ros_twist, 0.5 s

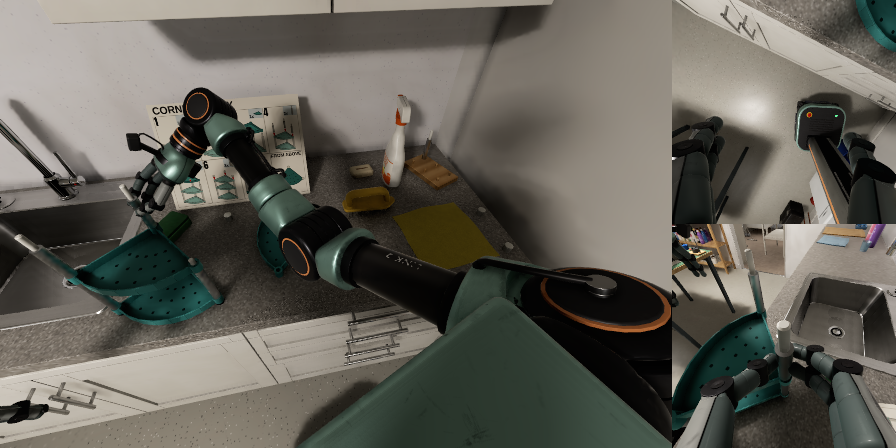R 653 87 221, 1 80 -61, 100 2 4, 9, tips 0 -14 145, 12 13 147, -12 12 146. L 379 352 160, 0 0 -100, 0 -100 0, 126, tips 0 75 145, 12 -74 147, -12 -74 147. Base. Head -32 48. Camera 120 -40 594, 57 -36 -74, -53 -85 0

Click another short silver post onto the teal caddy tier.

right_twist: {linear: {x: 0.001, y: 0.000, z: -0.024}, angular: {x: 0.00, y: 0.00, z: 0.00}}
right_gripper: {position: 0.000}
right_thumb: {thumb_x: 0.000, thumb_y: 0.000, thumb_z: 0.000}
right_index: {index_x: 0.000, index_y: 0.000, index_z: 0.000}
right_middle: {middle_x: 0.000, middle_y: 0.000, middle_z: 0.000}
left_twist: {linear: {x: -0.001, y: 0.000, z: 0.000}, angular: {x: 0.00, y: 0.00, z: 0.00}}
left_gripper: {position: 0.126}
left_thumb: {thumb_x: 0.000, thumb_y: 0.000, thumb_z: 0.000}
left_index: {index_x: 0.000, index_y: 0.000, index_z: 0.000}
left_middle: {middle_x: 0.000, middle_y: 0.000, middle_z: 0.000}
cmd_vel: {linear: {x: 0.000, y: 0.000}, angular: {z: 0.000}}
head: {pan: 0.00, tilt: 0.00}
